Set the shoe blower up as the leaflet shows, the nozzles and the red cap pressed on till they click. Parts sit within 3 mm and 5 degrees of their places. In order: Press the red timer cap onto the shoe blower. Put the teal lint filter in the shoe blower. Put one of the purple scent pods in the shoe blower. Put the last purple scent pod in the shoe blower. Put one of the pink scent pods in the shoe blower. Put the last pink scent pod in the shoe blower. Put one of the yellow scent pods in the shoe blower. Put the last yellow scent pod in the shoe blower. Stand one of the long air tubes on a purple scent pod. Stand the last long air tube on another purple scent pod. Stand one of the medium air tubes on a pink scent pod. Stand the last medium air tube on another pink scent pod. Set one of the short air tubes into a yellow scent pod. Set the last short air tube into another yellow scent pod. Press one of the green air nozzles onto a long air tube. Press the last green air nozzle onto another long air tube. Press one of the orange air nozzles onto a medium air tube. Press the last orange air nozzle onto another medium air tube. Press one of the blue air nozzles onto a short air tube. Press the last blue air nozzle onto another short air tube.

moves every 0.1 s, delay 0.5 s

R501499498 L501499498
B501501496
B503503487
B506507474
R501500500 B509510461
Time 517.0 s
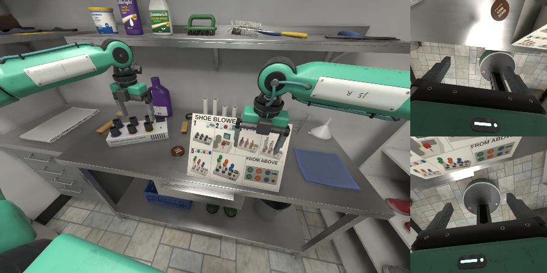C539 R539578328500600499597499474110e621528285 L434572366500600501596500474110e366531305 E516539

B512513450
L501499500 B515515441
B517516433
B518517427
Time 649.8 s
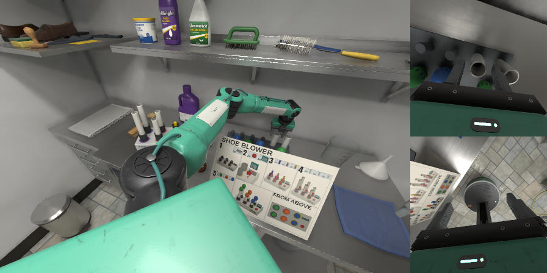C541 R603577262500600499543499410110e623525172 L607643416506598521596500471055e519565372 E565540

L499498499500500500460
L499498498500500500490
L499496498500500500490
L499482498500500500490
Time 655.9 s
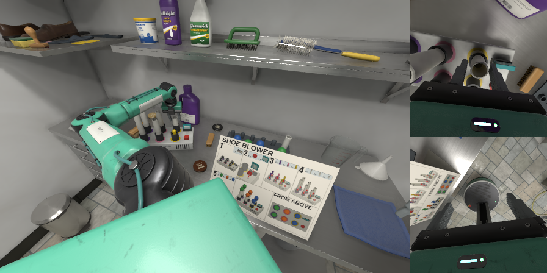C541 R604577262500600499543499410110e625526172 L450628437500598521600499504045e401575346 E565540

L551492490500503500500
L554500490500503500500
L553505489500502500500
L553506489500502500500
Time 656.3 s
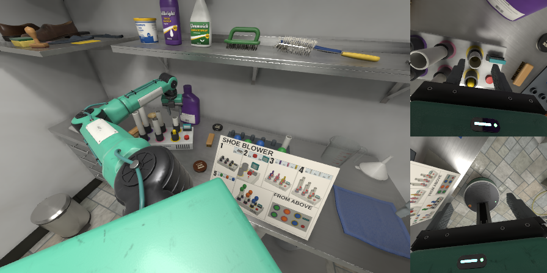C541 R604577262500600499543499410110e625526172 L454614437501598521600499503055e403573348 E565540

L553507489500503500500
L553507489500503500500e528491521
L553507489500503500500e532491522
L553507490500503499500
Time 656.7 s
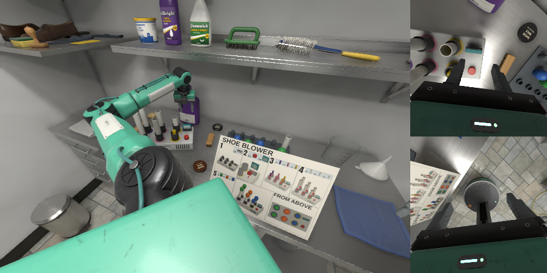C541 R604577262500600499543499410110e624526172 L474609433501598521600499499055e409570356 E565540

L553507490500503499500
L553507489500503500500
L552507489500503500500
L553507490501503499500
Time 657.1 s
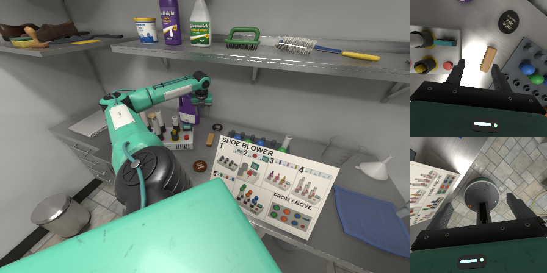C541 R604577262500600499543499410110e624526172 L500613429502598521600500494055e424564367 E565540

L553507490501503499500
L553506490500503500500e548489512
L554506489500503500500e553489511
L554506489500503500500e553492508
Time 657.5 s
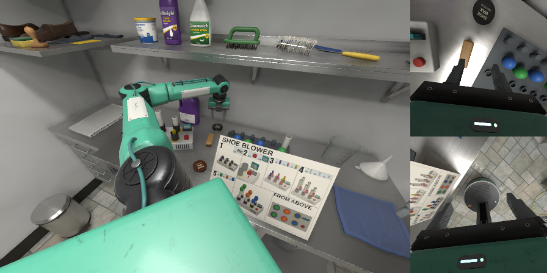C541 R604577262500600499543499410110e624526172 L520616426502598521600500490055e435560373 E565540

L552508489e553495505
L552507490501503499500e552495502
L553506490501503499500
L553506490500503500500
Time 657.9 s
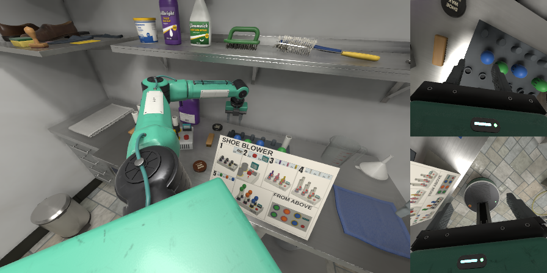C541 R604577262500600499543499410110e624526172 L543620422504598521599499486055e454556380 E565540

L553507489500503500500
L553507490501503500500
L553507489501503499500
L553506489501503499500e557506482
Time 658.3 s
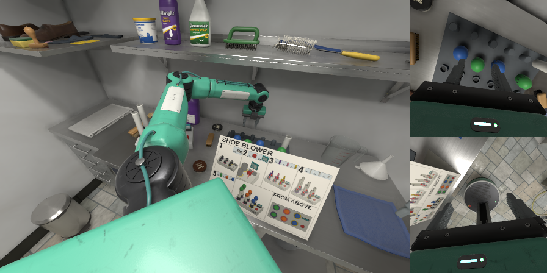C541 R604577262500600499543499410110e624526172 L566623419504598521598499482055e476553382 E565540

L551506490501503499500
L551505490500503500500
L543506491500503500500
L534504493501503499500
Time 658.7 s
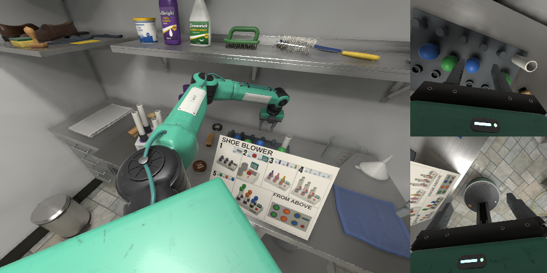C541 R604577262500600499543499410110e624525172 L590627415505598521598500478055e499554380 E565540

L520501496501502499500
L507499497
L500498499
hold
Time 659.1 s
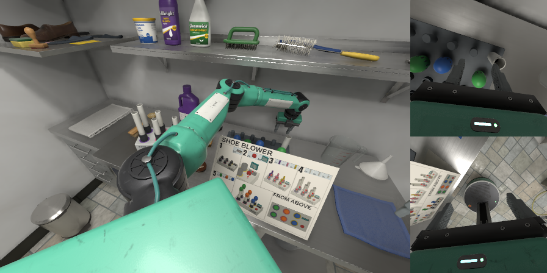C541 R603577262500600499543499410110e624526172 L612631412506598520597500474055e522558371 E565540

hold
L499510498
L499522499
L498525499
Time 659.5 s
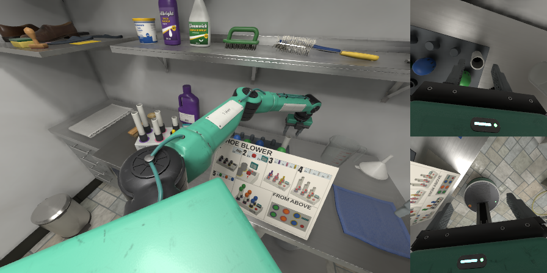C541 R603577262500600499543499410110e623525172 L622632410506598520596500471055e533562365 E565540

L498519499
L498511498
hold
hold
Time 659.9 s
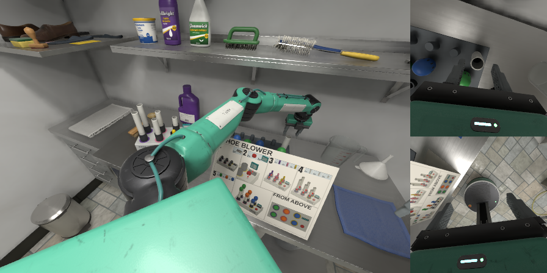C541 R603577262500600499543499410110e623526172 L622634410507598521596499471055e533563364 E565540

hold
hold
hold
L499498499500500500460
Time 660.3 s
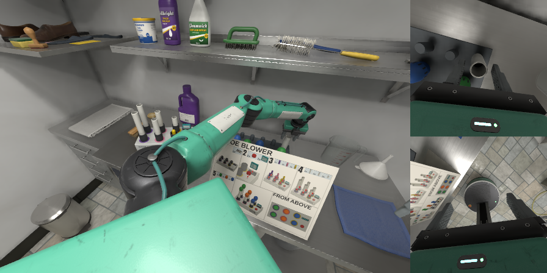C541 R603577262500600499543499410110e623525172 L622643410507598521596500471055e534568363 E565540

L499498499500500500460
L498498498500500500460
L498499498500500500468
hold
hold
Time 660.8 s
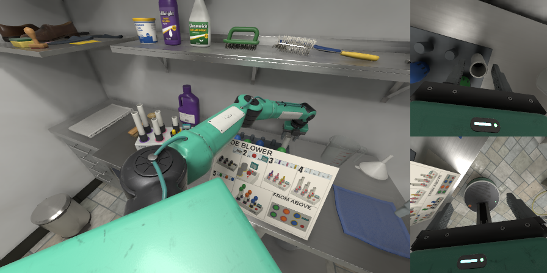C541 R603577262500600499543499410110e623525172 L622643410507598521596500471055e534568363 E565540

L499490498e505495497
L499474498e502486500
L499457498e500480502
L498447498500498500500e500476501
L488449499
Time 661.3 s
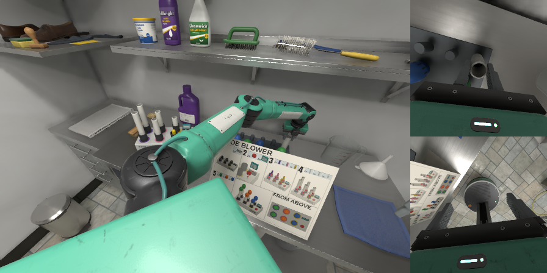C541 R603577262500600499543499410110e623525172 L622643410507598520596499471032e535568363 E565540

L469458500500497501500
L452471501500497501500
L444481501500497500500e446486525
L442490501499497500500e447492521
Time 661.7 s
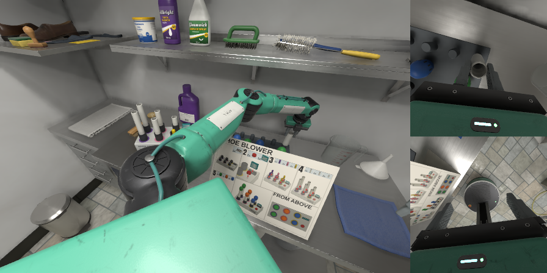C541 R603576262500600499543499410110e623525172 L622633410507598520596500471032e533561364 E565540

L443495501499497500500e447495516
L444497501500497501500
L444497500500497501500
L443497500499497501500
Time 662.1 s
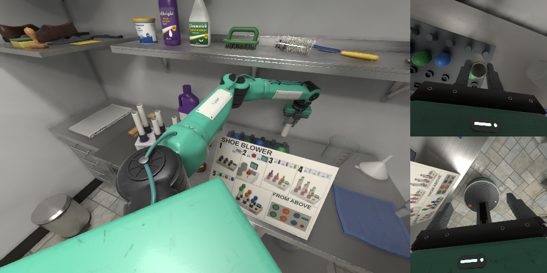C541 R603577262499600499543499410110e623525172 L611616411505598521597500475032e519551372 E565540

L442498501499497500500
L442498502500497500500
L443498501500497501500e449505497
L444497500500497501500
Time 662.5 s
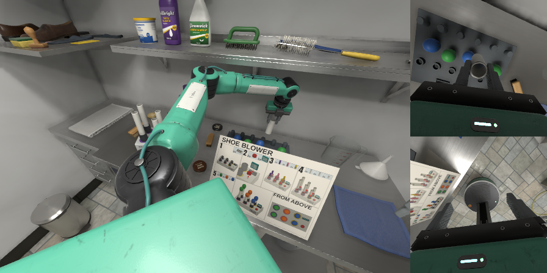C541 R603577262500600499543499410110e624526172 L587613411505598522598500479032e494548380 E565540

L445497500500497500500
L443497501500497500500
L443497501499497501500
L444497501499497501500
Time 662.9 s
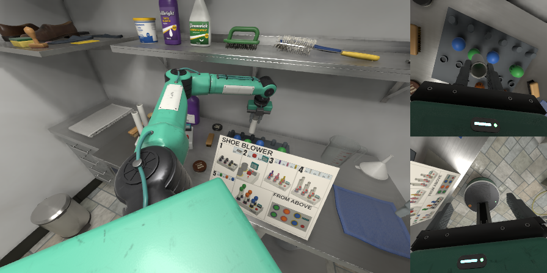C541 R604577262500600499543499410110e624526172 L563613412504598522599499483032e470551382 E565540

L445497501500498500500
L444497501500498500500
L444497501500497501500e461518477
L444497501500497501500e463519475
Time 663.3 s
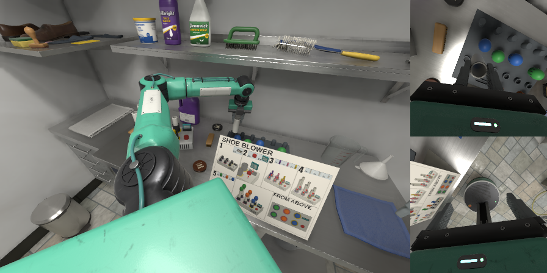C541 R604577262500600499543499410110e624526172 L539612413503598522599499488032e447556378 E565540

L444497501500497500500e465519473
L444497501500497500500e466517471
L444497501500497500500e470516471
L444496501500497501500e474514472
